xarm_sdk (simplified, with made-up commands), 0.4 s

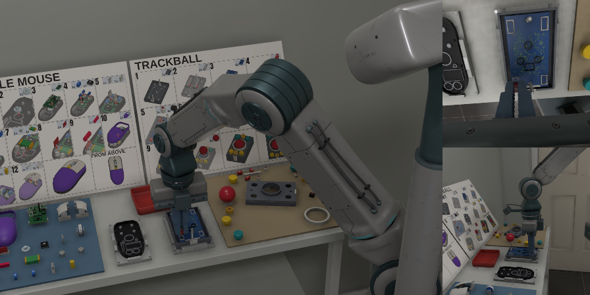R 524 164 872, -1 0 -100, -33 -94 0, 5. Camera -543 784 1857, 70 -47 -54, -57 -82 -2
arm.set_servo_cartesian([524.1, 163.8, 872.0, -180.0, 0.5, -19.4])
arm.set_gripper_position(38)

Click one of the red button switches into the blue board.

arm.set_servo_cartesian([524.2, 163.9, 869.8, -179.9, 0.5, -19.3])
arm.set_gripper_position(2)
